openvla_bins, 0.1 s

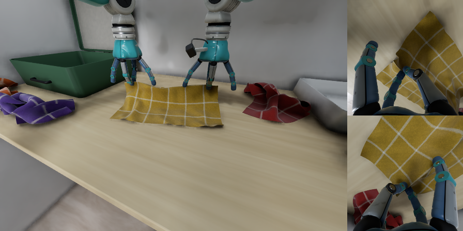R 112 -95 396, 0 83 56, 18 -55 81, 0, tips 0 -2 123, 76 0 122, 0 7 123, -75 0 122. L -142 -120 434, 0 83 56, 17 -55 81, 0, tips 0 3 124, 75 0 122, 0 -8 123, -75 0 122. Base. Head 6 34. Camera 1014, 0 -83 -56

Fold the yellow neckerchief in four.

128 124 125 128 128 128 1 128 128 128 128 128 128 128 128 128 128 128 128 128 124 125 128 128 128 0 128 128 128 128 128 128 128 128 128 128 128 128 128 128 128 128 128
